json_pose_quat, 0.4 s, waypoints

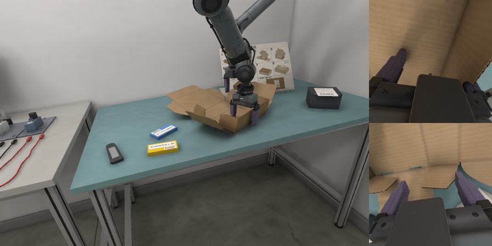R 464 -123 84, -4 1 -100, 100 0 -4, 94. L 326 18 13, 3 0 -100, -100 -1 -3, 94. Base. Camera -117 733 408, 69 -58 -43, -68 -73 -10
{"right": {"position": [0.464, -0.123, 0.084], "rotation": [0.018, -0.708, -0.706, 0.014], "gripper": 0.094}, "left": {"position": [0.326, 0.018, 0.013], "rotation": [0.009, -0.709, 0.705, -0.009], "gripper": 0.094}, "base": [0.000, 0.000, 0.000]}

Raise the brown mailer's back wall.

{"right": {"position": [0.411, -0.124, 0.095], "rotation": [0.024, -0.704, -0.709, 0.023]}, "left": {"position": [0.324, 0.020, 0.005], "rotation": [0.000, -0.710, 0.704, 0.002]}}
